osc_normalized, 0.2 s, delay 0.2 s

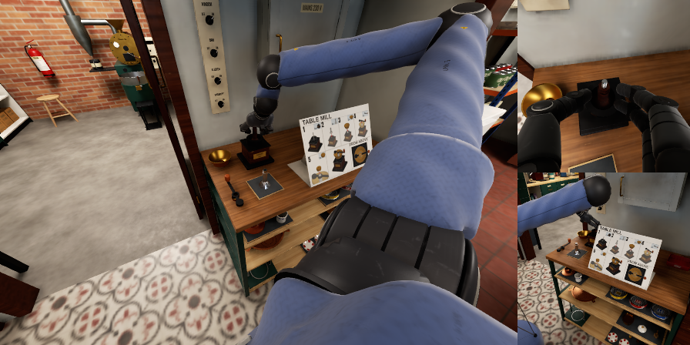R 662 -615 183, 58 -38 -72, -54 -84 1, 40, tips 0 -32 176, 15 31 178, -15 30 178. Base. Head -46 40. Camera 113 -69 577, 53 -55 -65, -72 -70 0

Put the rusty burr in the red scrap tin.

[0.005, -0.002, -0.006, 0.000, 0.000, 0.000, 0.48, 0.000, 0.000, 0.000, 0.000, 0.000, 0.000, 0.000, 0.000, 0.000, 0.000, 0.000, 0.000, 0.000, 0.000]
